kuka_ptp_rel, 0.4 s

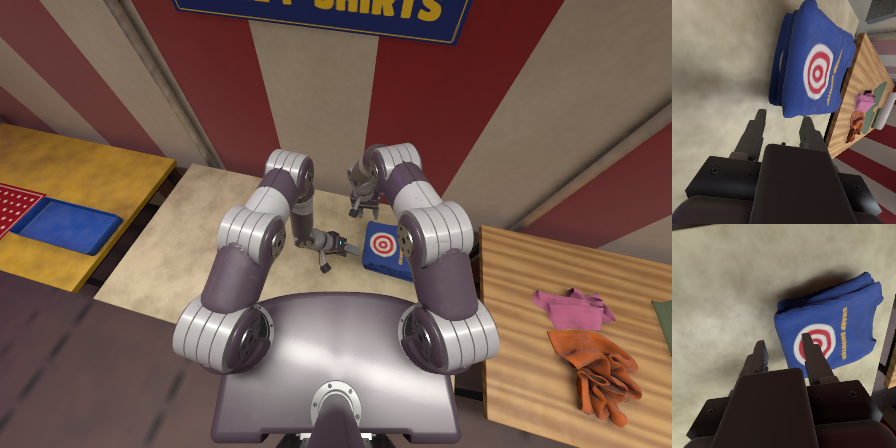R joints -14 59 26 62 -19 40 45, 510 -124 166, -5 -23 -97, -26 -94 23, 48. L joints -17 72 11 105 -59 -46 64, 373 -50 127, 7 -67 -74, -18 -74 65, 48. Torso joints 908. Base. Head 0 60. Camera 11 0 967, 50 0 -87, 0 -100 0

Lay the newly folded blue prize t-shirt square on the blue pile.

R: PTP_REL {A1 4.23, A2 -13.54, A3 4.91, A4 12.62, A5 2.22, A6 -6.95, A7 -4.83}
L: PTP_REL {A1 4.50, A2 -4.32, A3 0.78, A4 4.62, A5 -3.58, A6 0.16, A7 -1.85}
L: GRIP(50.8)
